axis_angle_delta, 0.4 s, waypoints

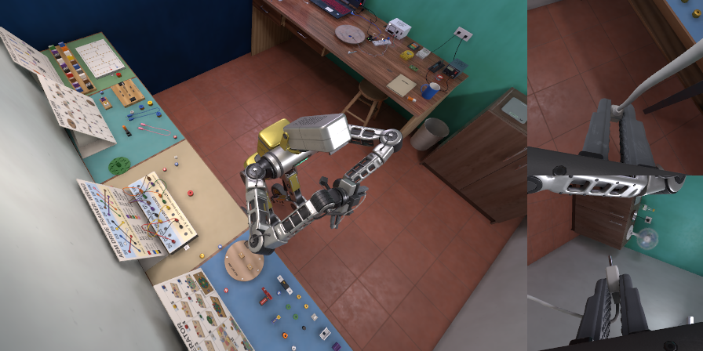R 391 9 466, 24 91 -34, -41 41 81, 11. L 418 -16 143, 51 -36 -79, -59 -80 -2, 11. Base. Camera 424 -549 1245, -33 34 -88, 60 80 8

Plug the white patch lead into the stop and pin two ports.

right position: 0.0 0.0 0.0; gripper: 0.0
left position: 0.0 0.0 0.0; gripper: 0.0
base: -12.2 0.6 -5.7
